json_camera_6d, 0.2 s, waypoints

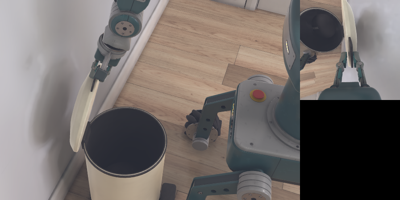R -129 -62 1057, -39 58 72, -91 -36 -21, 13. Camera 1390, 4 -64 -77
{"arm": {"position": [-0.129, -0.062, 1.057], "rotation": [-0.139, 0.732, -0.667, -0.910, -0.360, -0.206], "gripper": 0.013}}

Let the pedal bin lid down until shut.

{"arm": {"position": [-0.085, -0.046, 1.065], "rotation": [-0.125, 0.725, -0.677, -0.872, -0.406, -0.273], "gripper": 0.026}}
